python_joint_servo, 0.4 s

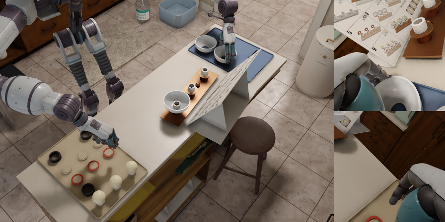R joints 98 61 -84 97 80 -47 5, 779 -298 91, 1 2 -100, 85 53 2, 36, tips 21 19 154, 21 97 154, 9 55 93. L joints 103 88 -98 100 100 -38 -21, 627 563 55, 0 0 -100, -90 43 0, 119, tips 21 15 151, 30 -131 153, 5 -126 155. Torso joints 489. Camera 1558 -551 1267, -50 38 -78, 60 80 0
right.servo_j([1.710, 1.058, -1.467, 1.688, 1.398, -0.817, 0.089])
right.gripper.move(0.036)
right.move_thumb(0.021, 0.019, 0.154)
right.move_index(0.021, 0.097, 0.154)
right.move_middle(0.009, 0.055, 0.093)
left.servo_j([1.804, 1.530, -1.714, 1.737, 1.740, -0.664, -0.361])
left.gripper.move(0.119)
left.move_thumb(0.021, 0.015, 0.151)
left.move_index(0.030, -0.131, 0.153)
left.move_middle(0.005, -0.126, 0.155)
torso.move(0.489)

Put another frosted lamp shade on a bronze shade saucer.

right.servo_j([1.710, 1.060, -1.467, 1.689, 1.399, -0.816, 0.088])
right.move_thumb(0.022, 0.019, 0.154)
right.move_index(0.021, 0.097, 0.155)
right.move_middle(0.009, 0.054, 0.093)
left.servo_j([1.830, 1.543, -1.666, 1.767, 1.718, -0.734, -0.317])
left.gripper.move(0.109)
left.move_thumb(0.021, -0.001, 0.155)
left.move_index(0.030, -0.119, 0.157)
left.move_middle(0.006, -0.124, 0.155)
